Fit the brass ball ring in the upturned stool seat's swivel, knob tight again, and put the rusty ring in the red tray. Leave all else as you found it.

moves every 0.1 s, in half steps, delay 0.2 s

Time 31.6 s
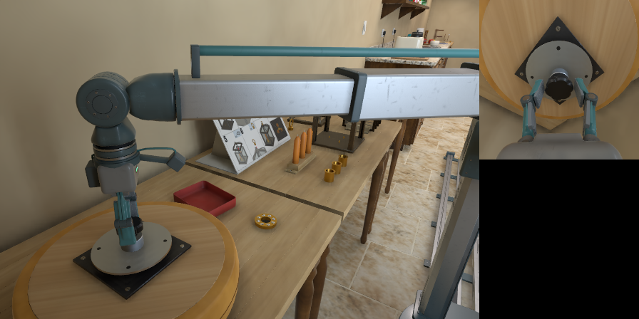C524 R453583363500600500511500401055e477527368

R500500500500638500500
R500500500500630500481
R500500500500588500500
R500500500500542500500
R500500500500504500500
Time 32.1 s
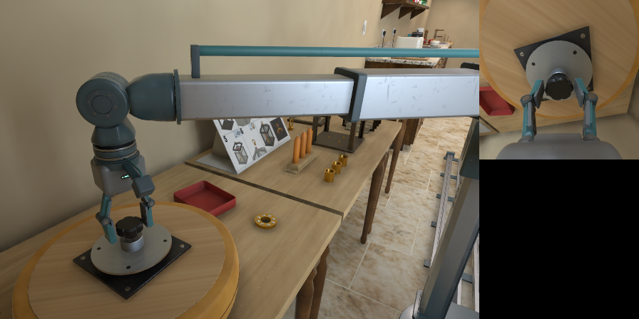C524 R453583363500600500421500439055e477527368

R500500500500482500500
R500500500500442500500
R500500500500404500500
R500500500500374500500
R500500500500364500500
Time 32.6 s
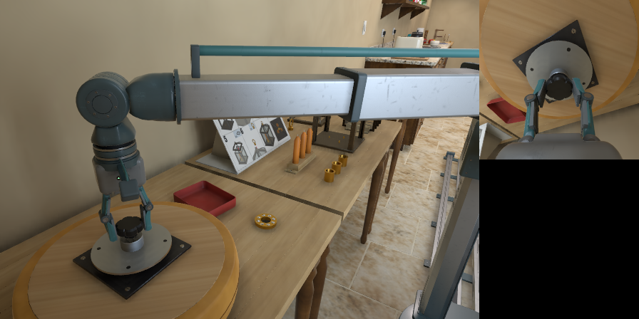C524 R453583363500600500417500445046e477527368

R500500500500362500500
R500500500500362500500
R500500500500360500500
R500500500500360500500
R500500500500360500500
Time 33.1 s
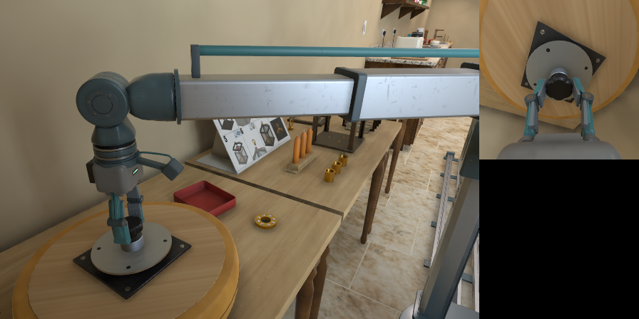C524 R453583363500600500499500400046e477527368

R500500500500362500500
R500500500500360500500
R500500500500360500500
R500500500500360500500
R500500500500362500500
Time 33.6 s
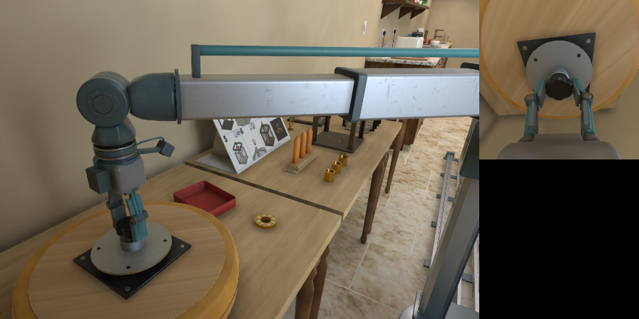C524 R453583363500600500585500448046e477526368

R500498500500362500500
R500498500500360500500
R500496500500360500500
R500496500500360500500
R500494500500362500500
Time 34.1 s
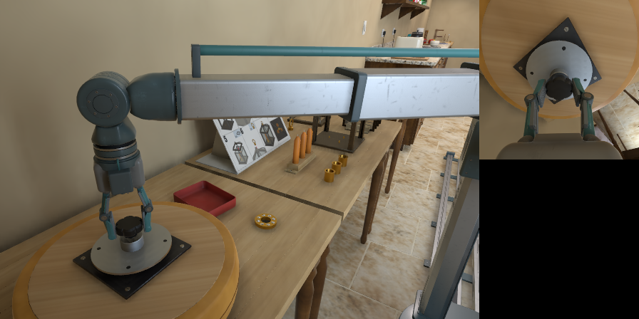C524 R453583363500600500589500547046e478526368

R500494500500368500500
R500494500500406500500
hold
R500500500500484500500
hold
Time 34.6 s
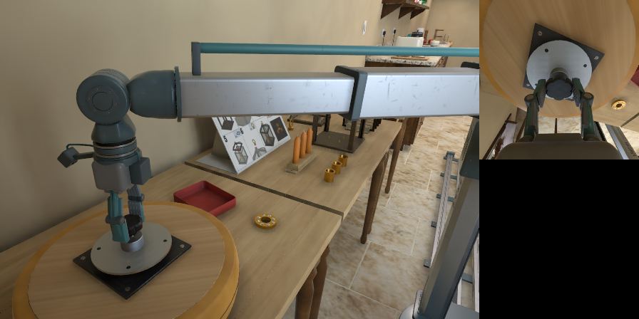C524 R453582363500600500512500599046e478526368

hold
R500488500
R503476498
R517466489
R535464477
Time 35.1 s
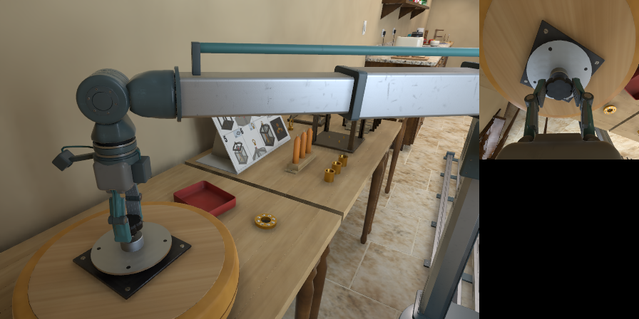C524 R453581363500600500505500600046e478525368

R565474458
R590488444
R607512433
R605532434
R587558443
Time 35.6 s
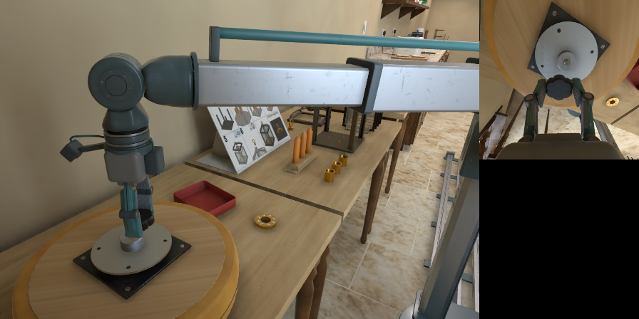C524 R462575357500600500505500600046e487520363

R565574458
R539576475
R518566488
R505546497
R502532499500500500514
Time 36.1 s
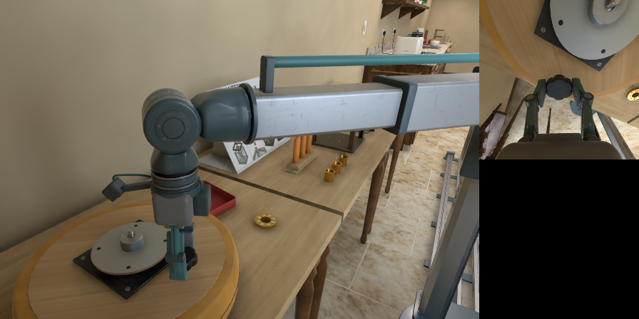C524 R480587345500600500505500600046e504530353

R500516500
hold
R500502500
hold
hold
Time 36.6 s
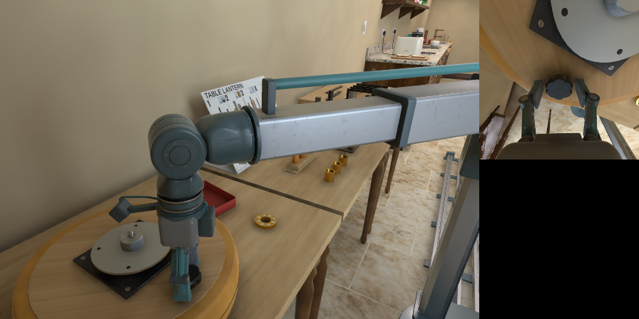C524 R480594345500600500505500600060e504536352

R500482500
R498462501
R490432507
R478416514500502500500
R450422533
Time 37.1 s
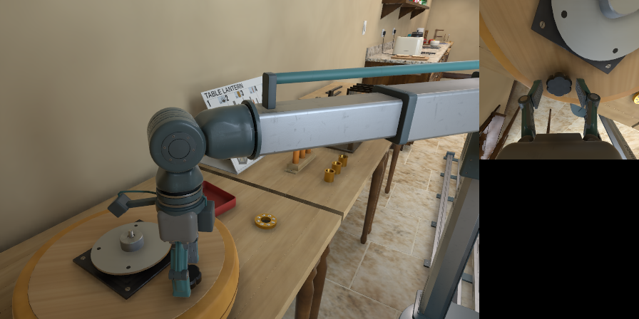C524 R480590345499600500505500600060e504534352

R423440550499504498500
R399468565499506498500
R391490568500506500500
R402506561500506500500
R420518549
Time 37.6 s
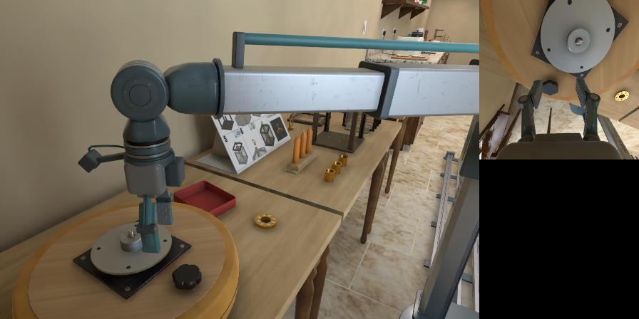C524 R466577354500600499508501600060e493522359

R450522533500504500500
R471522518
hold
R497508502
hold
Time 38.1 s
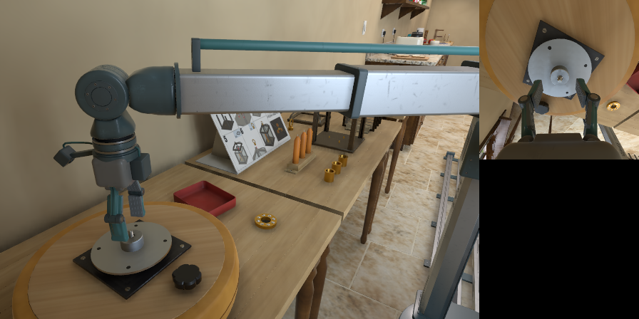C524 R453580363500600499511501599060e478524368

hold
hold
R500510500
R500522500
R500532500
R500536500
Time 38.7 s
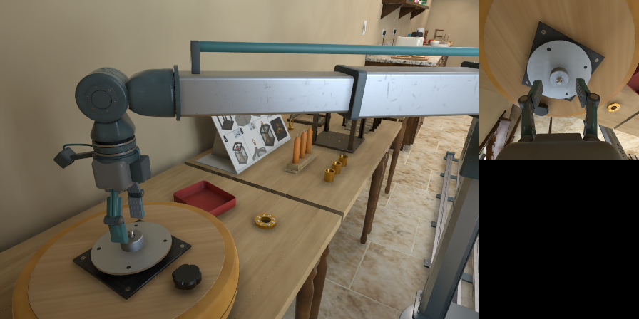C524 R453581363500600500511500599060e477525368

R500530500
R500524500
hold
hold
hold
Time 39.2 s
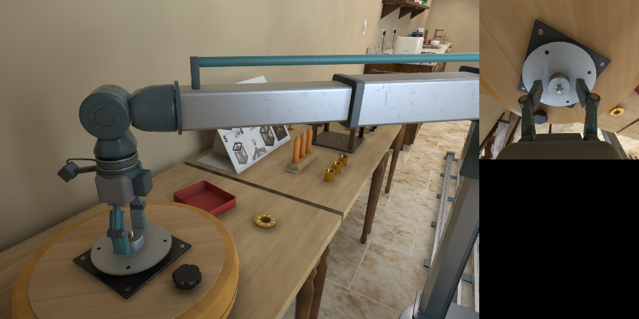C524 R453588363500600500511500599060e477531368

R500500500500500500466
hold
hold
hold
hold
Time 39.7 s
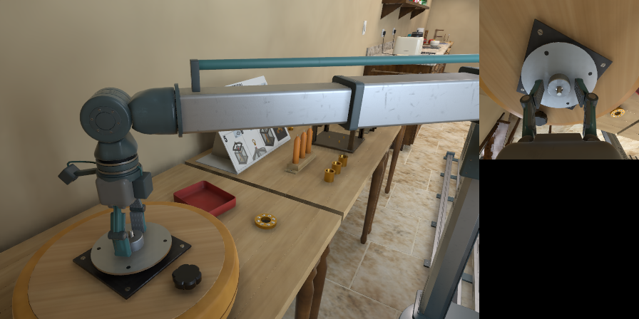C524 R453589363500600500511500599050e477532368

hold
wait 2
R500486500
R500472500
R500450500
R503436501
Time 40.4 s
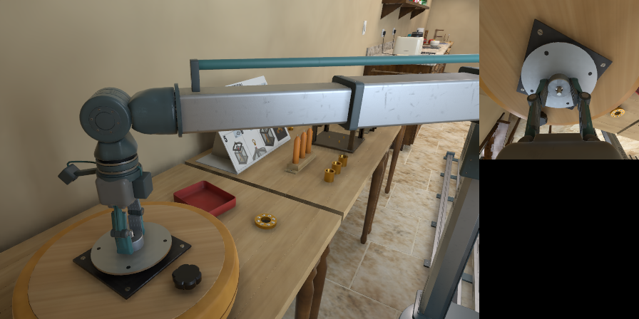C524 R453588363500600500511500599039e477532368

R505430508
R514436522500502500500
R532454549500506500500
R551472574500508500500
R565490593500510500500
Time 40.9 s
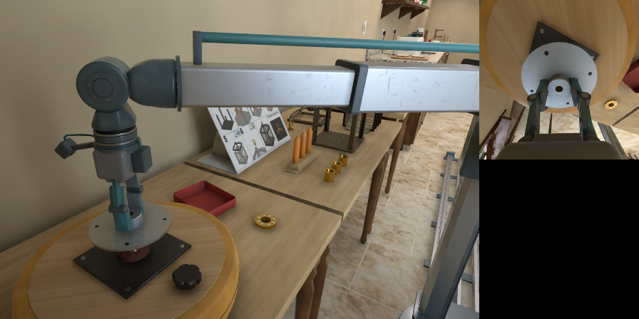C524 R454576365500600500511500599039e478522369

R568502601500512500500
R568520601500512500500
R564538595502510499500
R552558576502508499500
R536570555
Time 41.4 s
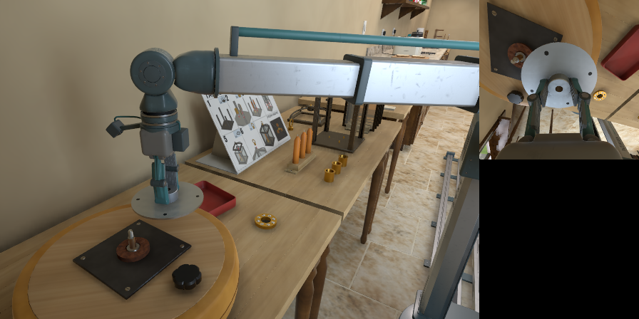C524 R467577385500600499519501598039e491520386

R520566530500504500500
R509554513
R503536505
R503528501500500500521
hold
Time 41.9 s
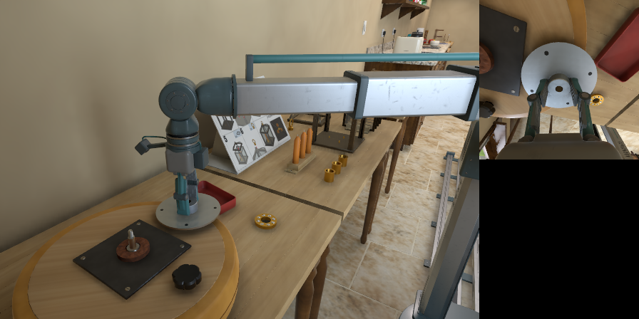C524 R474591394500600500523500597039e498533396

R502504499
R500502500
hold
hold
hold
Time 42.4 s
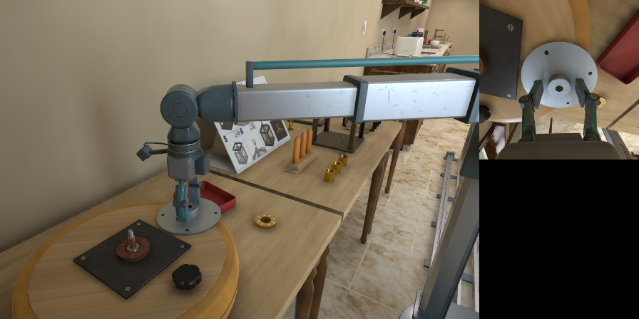C524 R474593394500600500523500597060e499536396

hold
R500484500
R499468498
R497440495
R490426485
R474426460
R458440435500500500514
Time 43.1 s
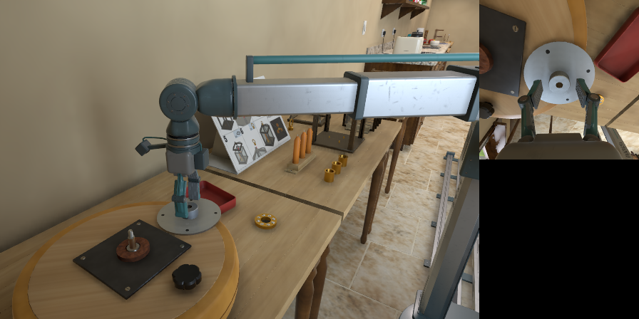C524 R474589394500600500523500597060e498532396

R442462411
R436482401
R432496399
R434508402
R444520417
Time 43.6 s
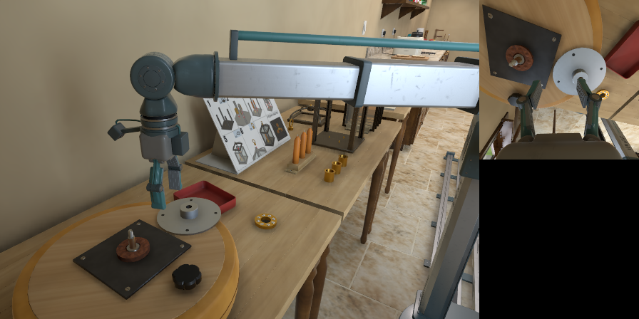C524 R464577380500600500523500597067e489522384

R459528436
R475528461
R487524480
R496516493
hold
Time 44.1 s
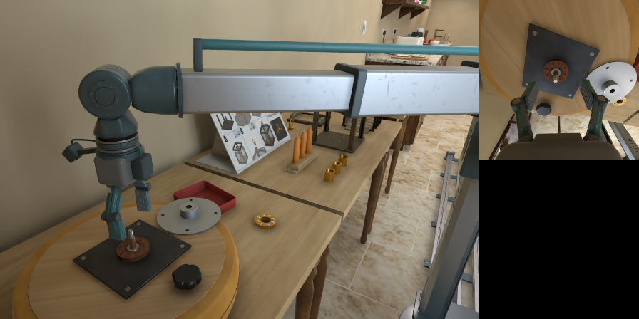C524 R453581364500600500523500597074e478525368

hold
hold
R500514500
R500530500
R500546500
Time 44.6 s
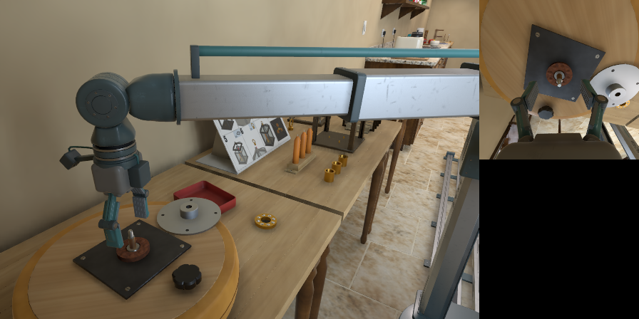C524 R453583363500600500523500597074e477527368

R500550500
R500544500
R500532500
R500518500
hold
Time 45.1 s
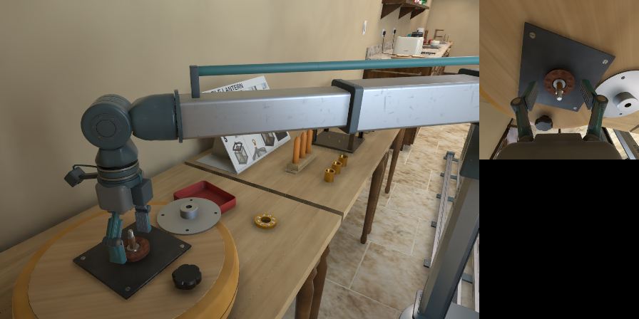C524 R453592363500600500523500597074e477534368

hold
R500500500500500500471
hold
hold
hold
hold
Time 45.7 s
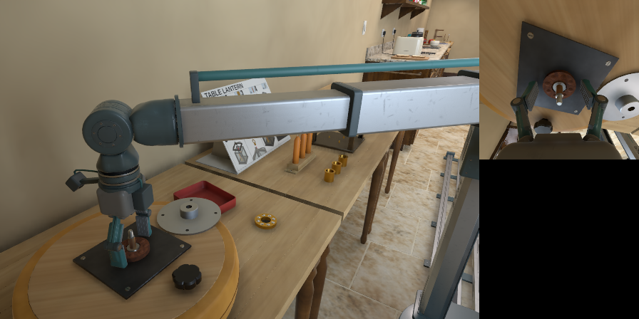C524 R453594363500600500523500597074e477536368

hold
hold
hold
R500486500
R500470500
R500444500
